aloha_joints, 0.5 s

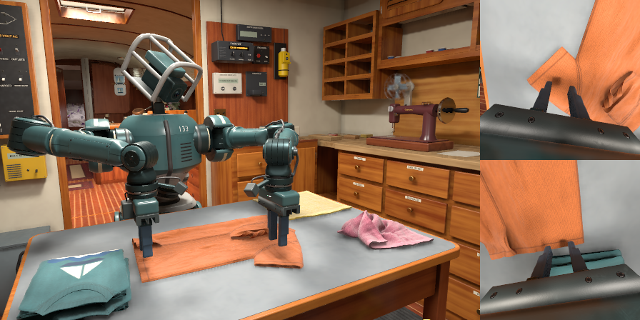R joints 103 30 -107 84 -78 82 -38, 521 -143 854, 0 -1 -100, 100 1 0, 32. L joints 95 21 -97 58 97 -88 -51, 598 154 851, 0 -1 -100, -100 -3 0, 32. Torso joints 268. Base. Camera 1253 -236 1165, -90 41 -16, 41 91 -2
[1.658, 0.360, -1.691, 1.006, 1.698, -1.535, -0.897, 0.29, 1.805, 0.516, -1.859, 1.475, -1.355, 1.426, -0.669, 0.29, 0.268, 0.000, 0.000, 0.000]

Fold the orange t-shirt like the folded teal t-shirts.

[1.631, 0.296, -1.686, 0.845, 1.685, -1.525, -0.993, 0.29, 1.774, 0.456, -1.857, 1.379, -1.358, 1.419, -0.702, 0.29, 0.268, 0.000, 0.000, 0.000]
